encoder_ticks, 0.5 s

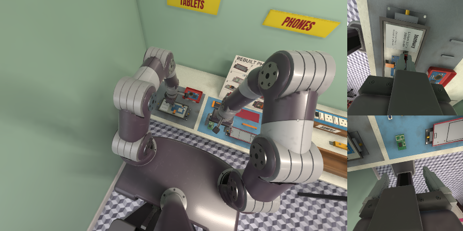R joints -19 24 20 123 0 12 19, 338 -91 165, 0 0 -100, 0 -100 0, 94. L joints 2 37 49 74 -1 19 88, 442 206 49, 0 0 -100, 100 -1 0, 7. Torso joints 812. Camera 1 23 844, 41 16 -90, 36 -93 0
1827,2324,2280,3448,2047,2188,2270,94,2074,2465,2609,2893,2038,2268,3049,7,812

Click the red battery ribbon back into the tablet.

1828,2327,2278,3443,2048,2193,2268,94,2076,2495,2607,2873,2038,2262,3047,0,812
